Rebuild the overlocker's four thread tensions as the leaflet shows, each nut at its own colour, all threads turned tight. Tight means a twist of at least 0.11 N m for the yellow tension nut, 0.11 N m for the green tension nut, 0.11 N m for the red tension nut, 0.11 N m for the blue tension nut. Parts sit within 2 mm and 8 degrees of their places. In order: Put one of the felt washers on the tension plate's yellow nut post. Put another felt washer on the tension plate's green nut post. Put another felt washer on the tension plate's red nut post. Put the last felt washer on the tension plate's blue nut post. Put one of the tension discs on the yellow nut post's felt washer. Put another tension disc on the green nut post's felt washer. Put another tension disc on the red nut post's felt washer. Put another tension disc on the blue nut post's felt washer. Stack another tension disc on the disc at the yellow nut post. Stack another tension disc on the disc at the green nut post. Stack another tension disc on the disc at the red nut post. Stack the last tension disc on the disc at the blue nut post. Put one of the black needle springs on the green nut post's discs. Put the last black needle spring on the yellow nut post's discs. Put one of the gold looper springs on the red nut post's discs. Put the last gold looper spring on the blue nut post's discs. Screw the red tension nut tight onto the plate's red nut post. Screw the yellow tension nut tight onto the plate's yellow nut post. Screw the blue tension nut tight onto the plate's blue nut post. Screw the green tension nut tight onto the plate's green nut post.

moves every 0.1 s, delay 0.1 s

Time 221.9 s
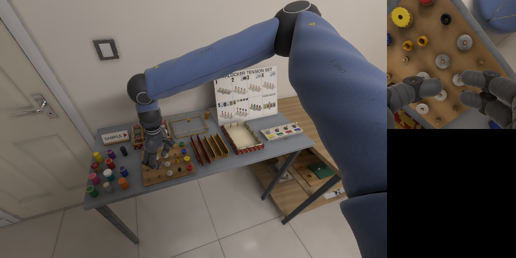C543 R458650355501600500454501411023t500477659i515522660m485522660e558525367 E504543

R493512497
hold
hold
hold
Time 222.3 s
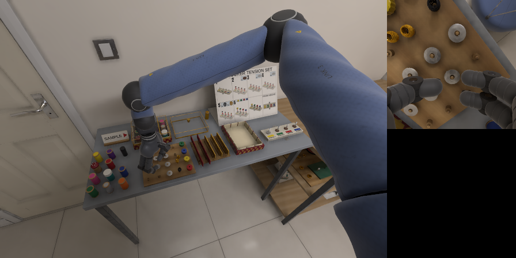C543 R456653355500600500454500411023t500477659i515522660m485522660e556528367 E504543

R499499499
R499503499
R500509498
R500513498
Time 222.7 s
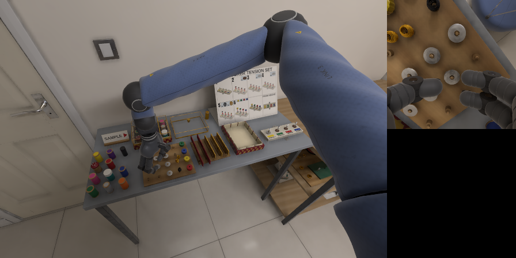C543 R457655355500600500454500411023t500477659i515522660m485522660e556529367 E504543

R500513499e500509502
R500509499e499506501
R500504499e499502500
hold
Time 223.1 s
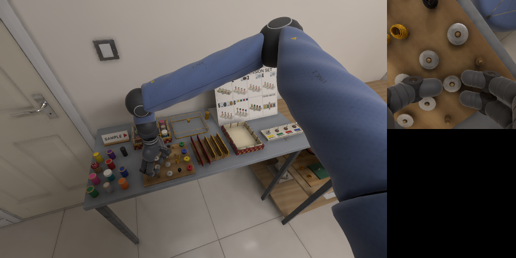C543 R457660354500600500454500411023t500477659i515522660m485522660e555532368 E504543

hold
hold
Rt500506500i500495500m500495500
hold
Ri500495500m500495500
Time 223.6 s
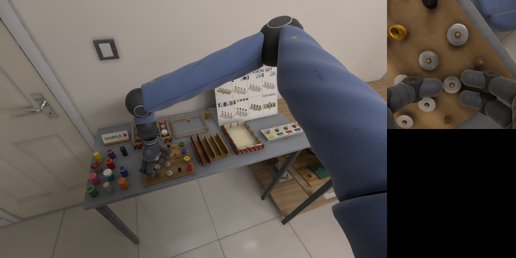C543 R457659354500600500454500411019t500479659i515520660m485520660e555531368 E504543

Rt500500501i500495500m500495500
Rt500498500i500495500m500500499
Rt500500499i500499499m500499499
Rt500504497i500498498m500497498
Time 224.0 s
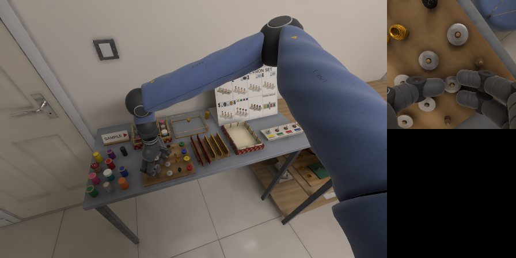C543 R457659354500600500454500411014t500480659i515514661m485517660e555531368 E504543

Rt500503499
R499495499m500497499
R499488499i500499500
R503479501
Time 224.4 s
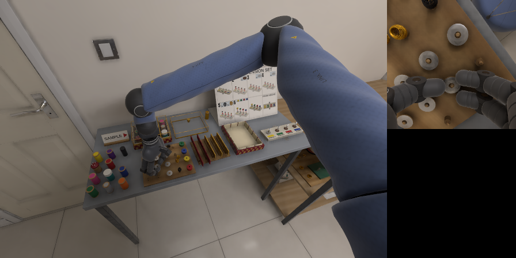C543 R457658354500600500454500411013t500480659i515514659m485517660e555530367 E504543

R510470503t500503498
R523470508
R538478514
R549489518e551489493
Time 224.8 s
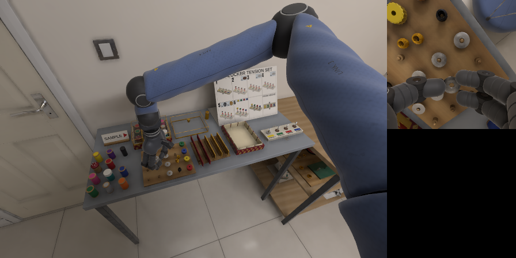C543 R464647357500600501455501411013t500481659i515514660m485518660e567523366 E504543

R553495520m500496499
R552498519
R552499519i500498499
R552500518e550498487
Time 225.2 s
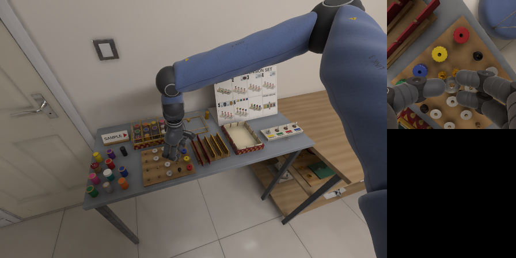C543 R486646365499600500454500411013t500481659i515514660m485517661e589521361 E504543

R553500518m500496498e548498485
R552499519e547499484
R552499520e545501483
R552498520e544500481
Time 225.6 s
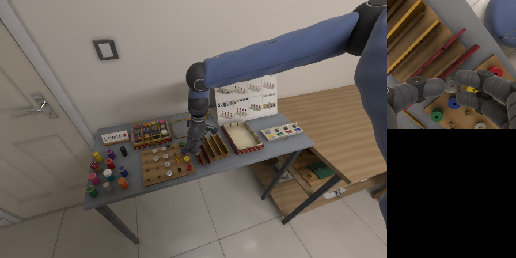C543 R508646373500600500455500411013t500481659i515514660m485517661e609520355 E504543

R553499519e541500480
R553499518e540501479
R552498518e538502479
R552498519e535502479
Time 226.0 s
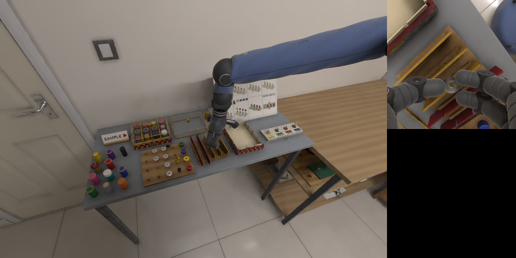C543 R530646382500600500455500411013t500481659i515514660m485517661e626520346 E504543

R552498520e534501478
R552499519e530502479
R552499519e529503479
R552499518e527504480
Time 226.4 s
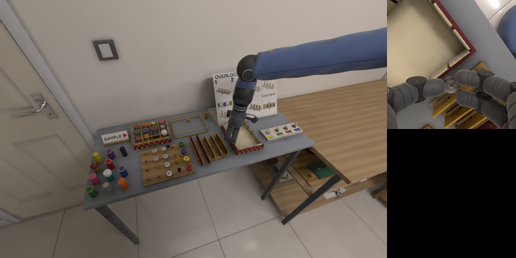C543 R552646390499600500455499411013t500481659i515514660m485517661e639520336 E504543

R553498519e525502480
R553498519
R552498518
R552498519
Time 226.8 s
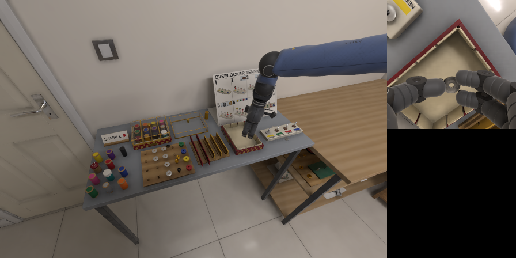C543 R575646399499600499455499411013t500481659i515514660m485517661e649521328 E504543

R552498519e514503487
R552499518e512501488
R552499519
R550499518
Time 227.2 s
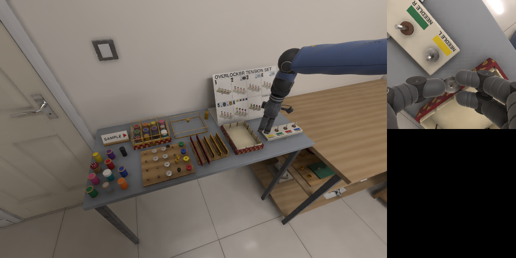C543 R597646407499600499455499411013t500481659i515514660m485517661e655522322 E504543

R544499516
R535501512
R524503508
R513503504
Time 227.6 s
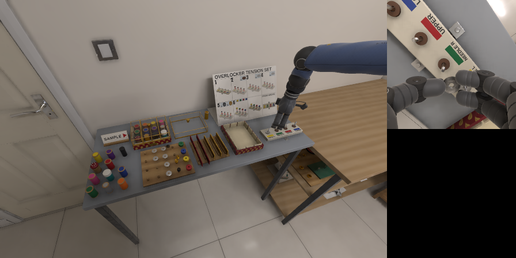C543 R614647413499600499454499411013t500481659i515514660m485517661e657524320 E504543

hold
hold
hold
hold
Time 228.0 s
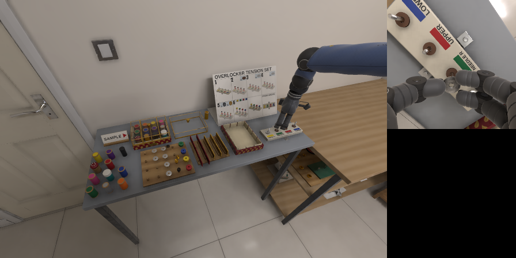C543 R617648414500600500454500411013t500481659i515514660m485517661e658524320 E504543

R499499499
R499500498e498499502
R499502497e499502502
R498502498t500503499i500499499m500495497e499503502
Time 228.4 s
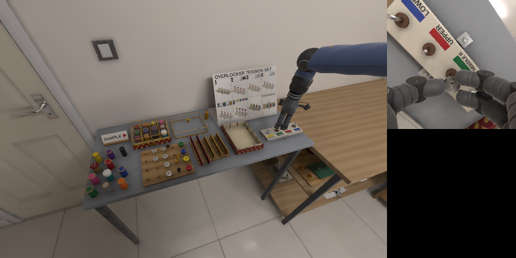C543 R617649414500600500454500411013t500481659i515514660m485517661e657523320 E504543

R499504499
R499503500
R499504499
R499503499
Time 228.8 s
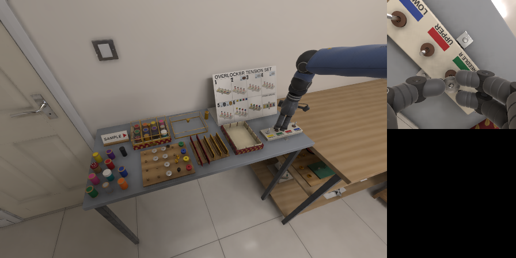C543 R617651414500600500454500411013t500480659i515514660m485517660e657524321 E504543

R499503499
R499503499
R499503499
R499503499
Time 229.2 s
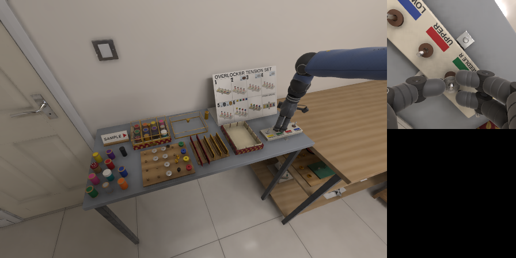C543 R617653414500600500454500411013t500480659i515514660m485517660e657525321 E504543

R499504499
R499504499
R499503499
R499503499
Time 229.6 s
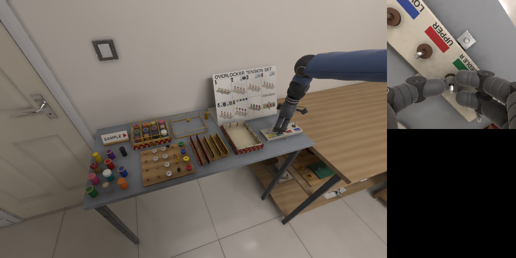C543 R617655414500600500454500411013t500480659i515514660m485517660e657527322 E504543

R499504499
R499504499
R499503499
hold
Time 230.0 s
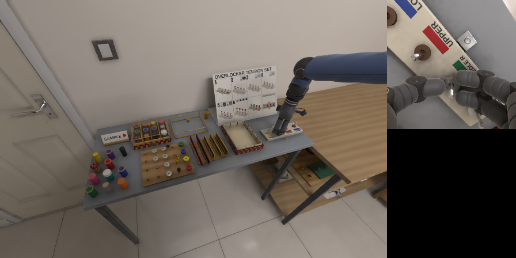C543 R617657414500600500454500411013t500480659i515514660m485517660e657528322 E504543

hold
hold
Rt500502499m500498499
Rt500500501m500499500
Rt500498500i500502500m500502500
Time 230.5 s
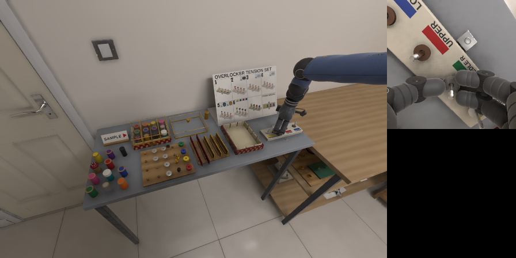C543 R617658414500600500454500411013t500480659i515514659m485517660e657528322 E504543

Rt500497500i500503500m500503500
Rt500495499i500505500m500505500
Rt500497499i500506500
Ri500505500
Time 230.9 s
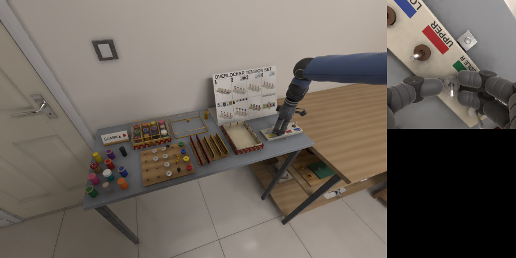C543 R617657414500600500454500411021t500476659i515518659m485521660e657528322 E504543

hold
Rt500501500i500502501
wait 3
R499494499
R499488499
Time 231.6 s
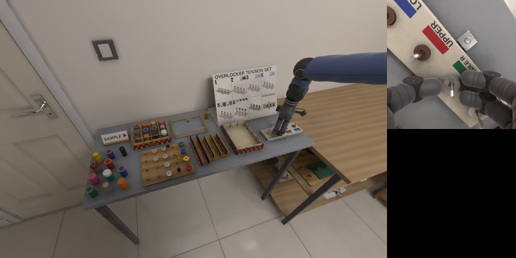C543 R617657414500600500454500411023t500477659i515522660m485522660e657528322 E504543

R496479498
R491471497
R479473493e496488501
R462483489e492491506
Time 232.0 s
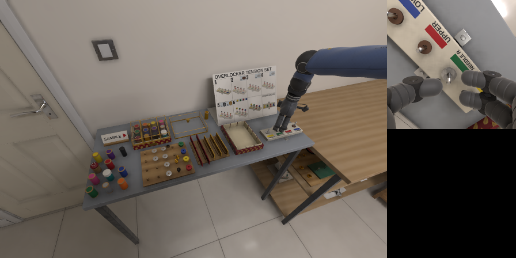C543 R613648413500600500454500411023t500477659i515522660m485522660e657523320 E504543

R451493486e488496512
R447498485e487500514
R445498484e486501515
R446499484e485500515
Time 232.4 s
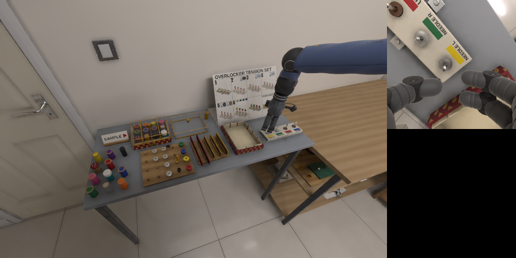C543 R592646407500600500454500411023t500477659i515522660m485522660e652521325 E504543

R447499484
R446498484
R446498484
R447499484e478500519
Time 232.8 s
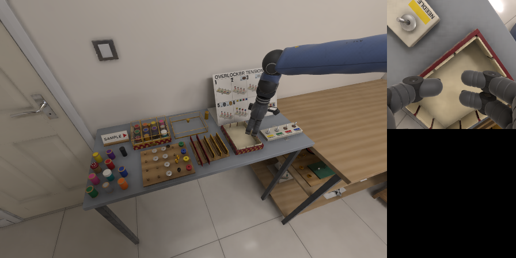C543 R570646400501600500454500411023t500477659i515522660m485522660e645521332 E504543

R446499484e475499520
R446498484e473501521
R447498484e472503521
R447498484e470502521
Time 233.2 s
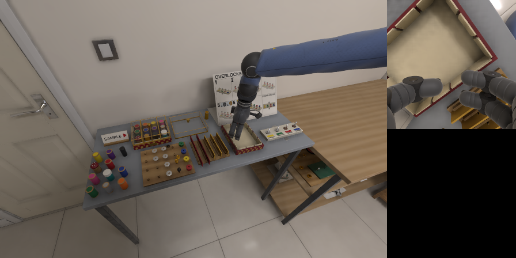C543 R548646394501600500454501411023t500477659i515522660m485522660e633520341 E504543

R447499484e468503521
R446499484e466504521
R446499484e466504520
R447498484e465503519
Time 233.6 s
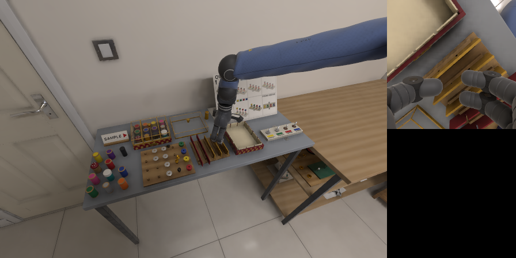C543 R526646388501600500454501411023t500477659i515522660m485522660e618520350 E504543

R447498484e462504519
R447499484e461504518
R446499484e459505517
R446499484e457505516
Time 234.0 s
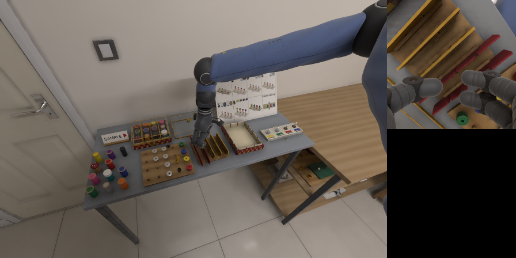C543 R504646381501600500454501411023t500477659i515522660m485522660e601520358 E504543

R446499484e456506515
R447498484e456505513
R447499484e456504511
R447499484e455506510
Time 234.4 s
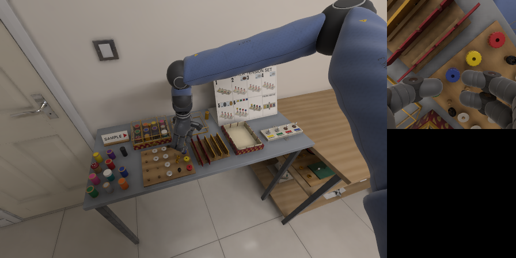C543 R482646375501600500454501411023t500477659i515522660m485522660e582521363 E504543

R447500484e454505508
R447502484
R451506485
R458510488
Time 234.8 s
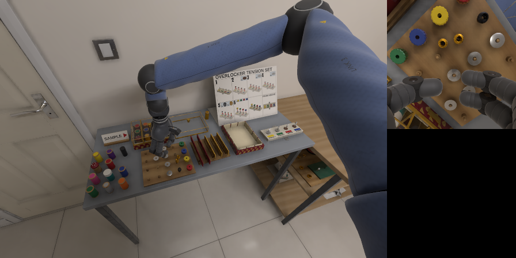C543 R461647369501600500454501411023t500477659i515522660m485522660e562524366 E504543

R470514491
R484515495
R494512497
hold
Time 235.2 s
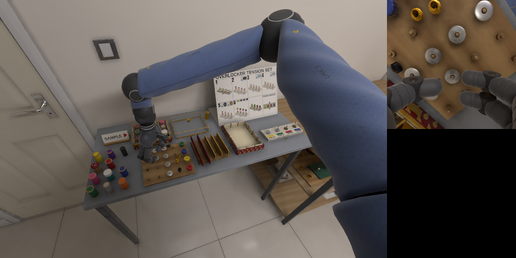C543 R453653366501600500454501411023t500477659i515522660m485522660e553529367 E504543

hold
hold
R499505499
R500511499
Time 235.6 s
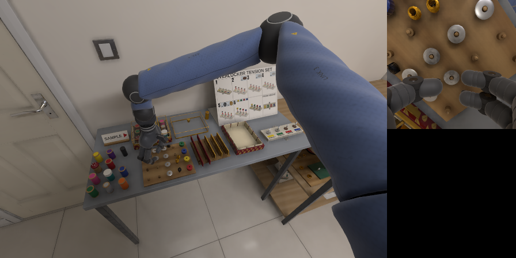C543 R453654366500600500454500411023t500477659i515522660m485522660e553530367 E504543

R500513499
R499511499
R499506499
hold
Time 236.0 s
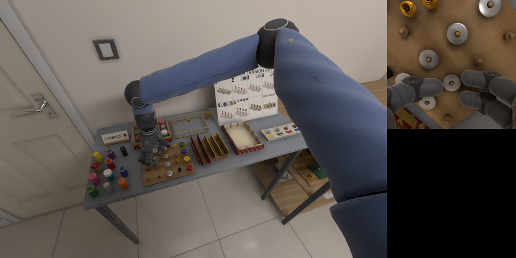C543 R453659366500600500454500411023t500477659i515522660m485522660e553533368 E504543

R500499499
Re500499500
hold
hold
hold
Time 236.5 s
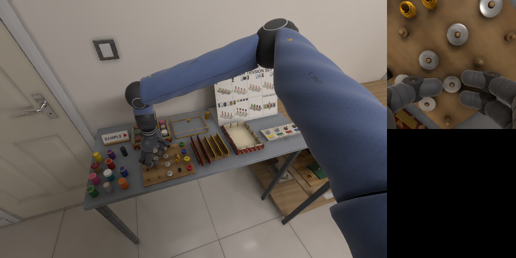C543 R453659366500600500454500411023t500477659i515522660m485522660e553533368 E504543

hold
R499499500
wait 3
Rt500505500i500495500m500495500
hold
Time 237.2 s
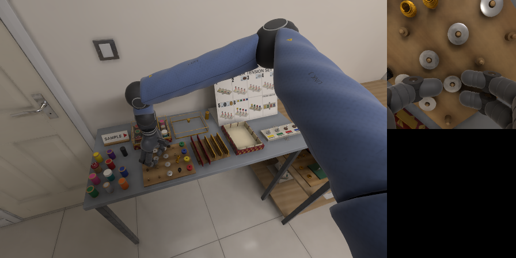C543 R453659366500600500454500411023t500477659i515522660m485522660e553533368 E504543

Rt500505500i500495500m500495500
Rt500503500i500495500m500495500
Rt500499499i500499499m500499499
R499500499t500501498i500498498m500498498
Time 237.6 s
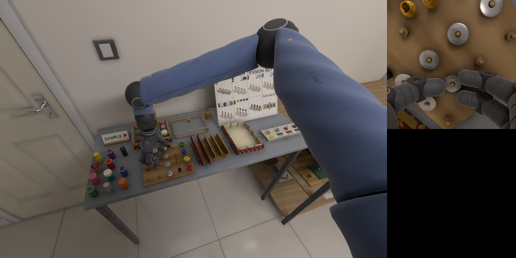C543 R453659366500600500454500411015t500480659i515517661m485517661e553532368 E504543

R499496499t500502497i500498498
R499489499t500504498i500498499m500498499
R503479500
R509471502
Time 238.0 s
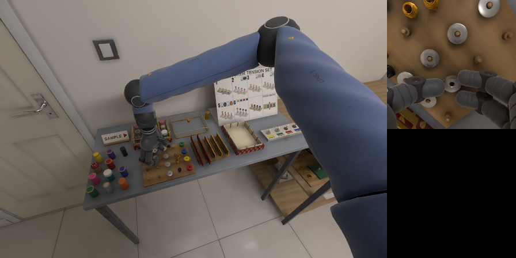C543 R454655366500600500455500411015t500480658i515517660m485517660e554530367 E504543

R520471506i500497499
R535478510m500497499e537485496
R547488513e546489495
R552494514e550494494
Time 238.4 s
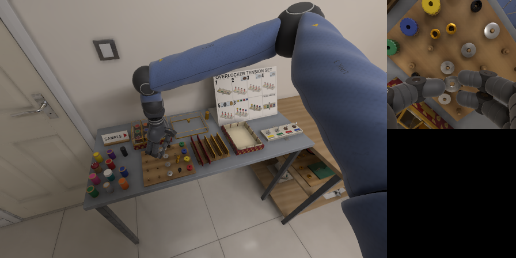C543 R467647371500600501454501411015t500480658i515517660m485517660e568523366 E504543

R552498514e549496492
R552499515
R552499515
R552499514
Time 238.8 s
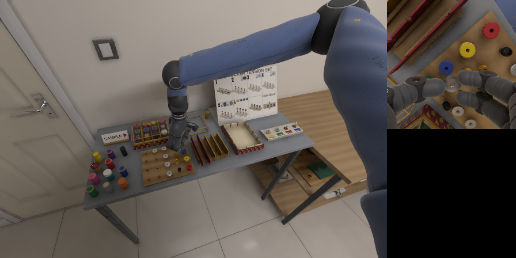C543 R489646377500600500454500411015t500480658i515517660m485517660e589521362 E504543

R551499514e544499487
R551499514e543497485
R551499514e541498484
R551499514e540500483
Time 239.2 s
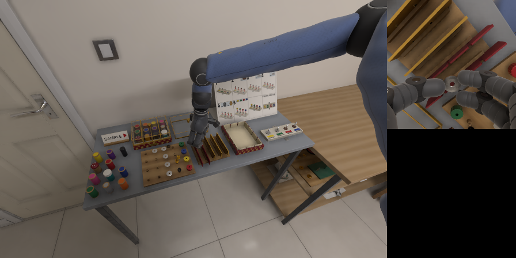C543 R511646383500600500455500411015t500480658i515517660m485517660e607520355 E504543

R552499515e540501482
R552498515e538501481
R551499514e535501481
R551499514e534501480
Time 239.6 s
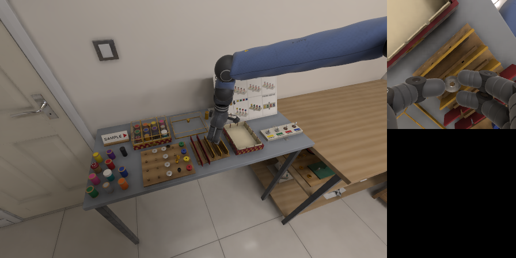C543 R533646390500600500455500411015t500480658i515517660m485517660e624520347 E504543

R551498515
R552498515
R552498514
R552499514e525500481
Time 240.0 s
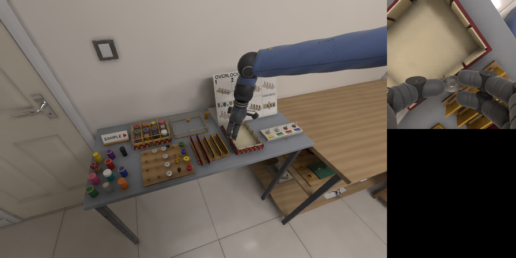C543 R555646396499600500454500411015t500480658i515517660m485517660e638521338 E504543

R551499514
R550498514
R551499514
R552498515
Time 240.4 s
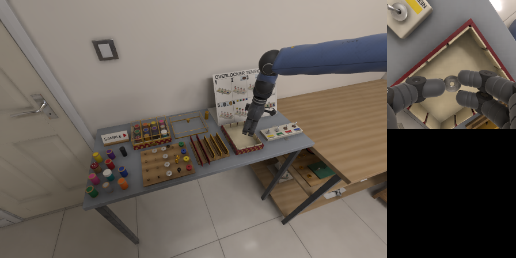C543 R576646403499600500455499411015t500480658i515517660m485517660e647521330 E504543

R552498515e516501485
R551498514
R552498514
R551499513
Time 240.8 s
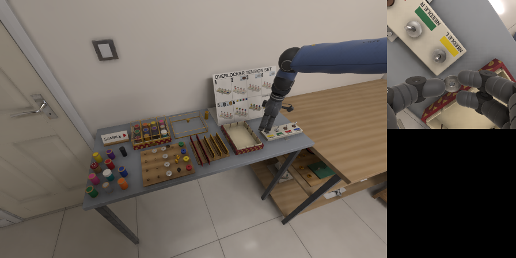C543 R598646409499600500455499411015t500480658i515517660m485517660e654522324 E504543

R552499514e509502491
R551498514
R548498514
R543499512
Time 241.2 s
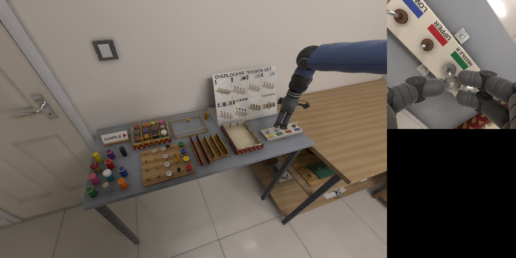C543 R620646415499600499454499411015t500480658i515517660m485517660e658523320 E504543

R534501509
R522503505
R511503502
hold
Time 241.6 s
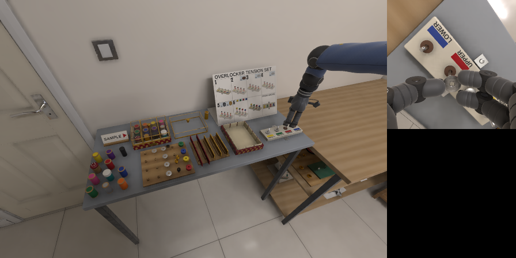C543 R631648418499600499454499411015t500480658i515517660m485517660e659524319 E504543

R499499500501500499500
hold
R499498499
R499498499
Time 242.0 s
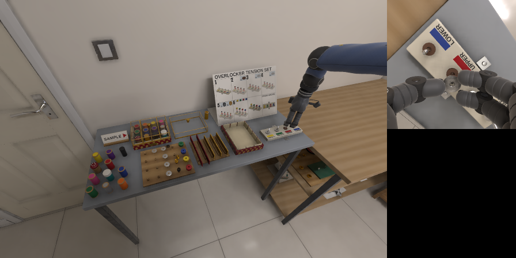C543 R631648419500600500454500411015t500480658i515517660m485517660e659524319 E504543

R498500499
R498502499
R498503499
R499503500
R499503500
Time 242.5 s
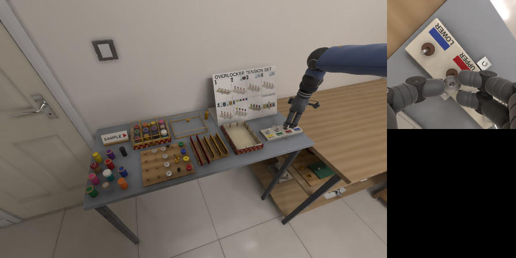C543 R631650419500600500454500411015t500480658i515517660m485517660e659525319 E504543

R499503499
R499503499
R499503499
R499503499
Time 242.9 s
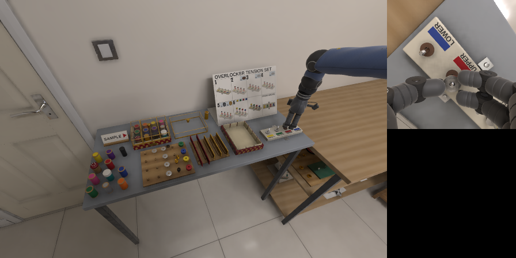C543 R631652419500600500454500411015t500480658i515517660m485517660e659526320 E504543

R499504499
R499504499e497502504
R499504499
R499503499
